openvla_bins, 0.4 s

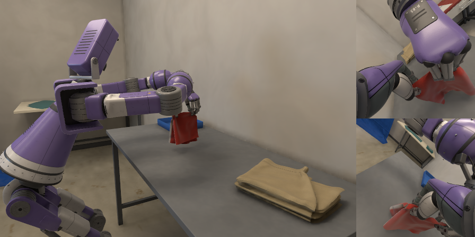R -14 -21 1278, 13 96 26, -37 -19 91, 0, tips 15 35 125, 22 50 126, 2 49 125, -13 49 123. L 77 -31 1325, 11 95 29, -54 -19 82, 0, tips 17 -41 123, 22 -56 125, 4 -54 125, -13 -49 122. Base. Camera 1273, -1 -98 -22

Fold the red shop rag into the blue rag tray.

128 121 127 129 131 128 0 129 130 128 128 128 128 128 128 128 128 128 128 129 120 126 128 128 126 0 128 128 128 128 128 128 128 128 128 128 128 128 128 128 128
